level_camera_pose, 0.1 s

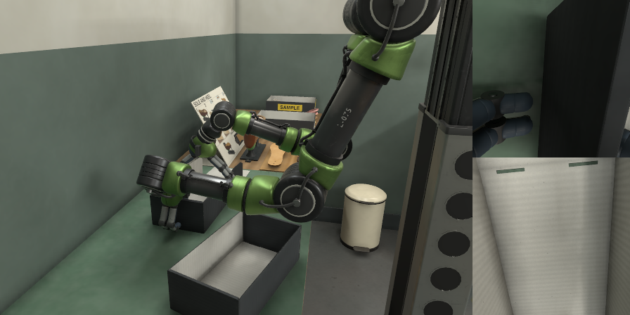R -108 483 1110, -1 100 0, 95 1 -30, 126, tips 0 -102 128, 12 105 126, -12 102 129. L -166 526 924, 1 96 27, 31 -26 92, 35, tips 0 29 129, 12 -24 130, -12 -23 131. Base. Camera 552, 0 34 94, 100 0 0
R473621528499600500595501470126t500500500i500500500m500500500 L459632481501596527531474592035t500500500i500500500m500500500 B500500500

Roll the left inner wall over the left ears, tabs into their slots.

Rt500496495i500498501m500501499 L459632481500597524531477592031t500499500i500505500m500505500
